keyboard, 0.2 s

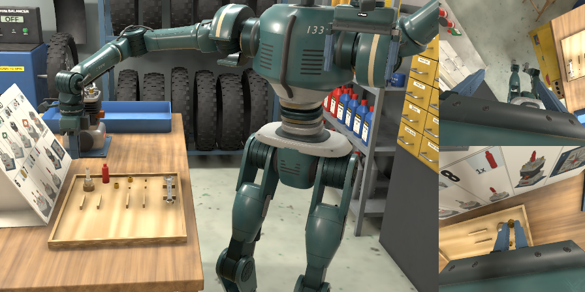R -399 513 1231, 0 100 -1, -7 1 100, 12. L 284 178 914, 0 100 0, -86 0 51, 110. Base. Camera 617, 1 36 93, 100 -3 0

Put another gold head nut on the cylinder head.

R> a11 r31 w39 e2 x12
